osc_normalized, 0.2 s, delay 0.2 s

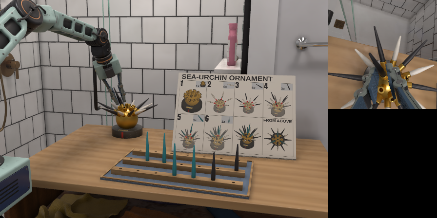R 810 -62 148, 43 -15 -89, 38 -86 33, 18. Base. Camera -542 -535 425, 95 20 -22, 21 -98 0

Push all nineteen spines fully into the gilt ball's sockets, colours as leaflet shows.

[-0.029, 0.015, 0.061, 0.000, 0.000, 0.000, 0.71, 0.000, 0.000, 0.000]
